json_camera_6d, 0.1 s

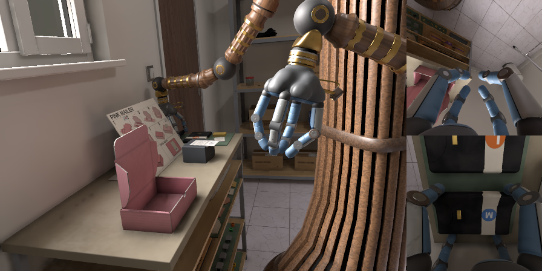R -187 -9 1754, 18 96 23, -86 27 -44, 164, tips 0 -99 180, 99 0 180, 0 84 179, -84 0 180. L 170 24 700, -22 96 16, 84 27 -46, 36, tips 0 28 179, 28 0 179, 0 -28 178, -28 0 179. Base. Camera 454, -8 -96 -25
{"right": {"position": [-0.187, -0.009, 1.754], "rotation": [0.484, 0.112, -0.868, -0.856, 0.266, -0.443], "gripper": 0.164, "thumb": [0.000, -0.099, 0.180], "index": [0.099, 0.000, 0.180], "middle": [0.000, 0.084, 0.179], "ring": [-0.084, 0.000, 0.180]}, "left": {"position": [0.170, 0.024, 0.700], "rotation": [0.486, -0.032, 0.874, 0.845, 0.274, -0.459], "gripper": 0.036, "thumb": [0.000, 0.028, 0.179], "index": [0.028, 0.000, 0.179], "middle": [0.000, -0.028, 0.178], "ring": [-0.028, 0.000, 0.179]}, "base": [0.000, 0.000, 0.000]}

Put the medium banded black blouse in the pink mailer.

{"right": {"position": [-0.183, -0.010, 1.753], "rotation": [0.477, 0.079, -0.875, -0.849, 0.297, -0.436], "gripper": 0.145, "thumb": [0.000, -0.089, 0.182], "index": [0.083, 0.001, 0.183], "middle": [0.000, 0.069, 0.180], "ring": [-0.070, -0.001, 0.180]}, "left": {"position": [0.170, 0.024, 0.700], "rotation": [0.486, -0.032, 0.874, 0.845, 0.273, -0.460], "gripper": 0.036, "thumb": [0.000, 0.027, 0.179], "index": [0.028, 0.000, 0.178], "middle": [0.000, -0.028, 0.178], "ring": [-0.028, 0.000, 0.178]}, "base": [0.000, 0.000, 0.000]}
